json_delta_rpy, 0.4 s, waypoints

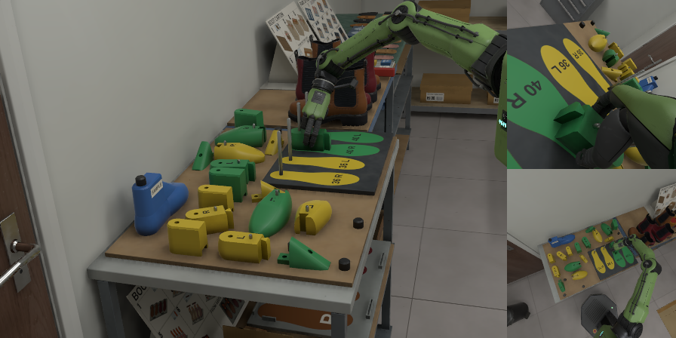R 413 -597 58, 24 -12 -96, 41 91 -1, 52, tips 15 13 125, 24 79 125, 6 79 125, -10 43 55. Base. Camera 727 1118 746, -7 -91 -41, -99 11 -7

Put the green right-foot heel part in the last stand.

{"arm": {"position": {"x": 0.4, "y": -0.1, "z": -0.9}, "rotation": {"roll": 0.0, "pitch": 0.3, "yaw": 0.0}, "grip": 0.68, "thumb": {"thumb_x": 0.2, "thumb_y": -8.7, "thumb_z": -0.5}, "index": {"index_x": 0.1, "index_y": 8.8, "index_z": 0.0}, "middle": {"middle_x": 0.0, "middle_y": 8.3, "middle_z": 0.0}, "ring": {"ring_x": 0.0, "ring_y": -1.0, "ring_z": 2.0}}}
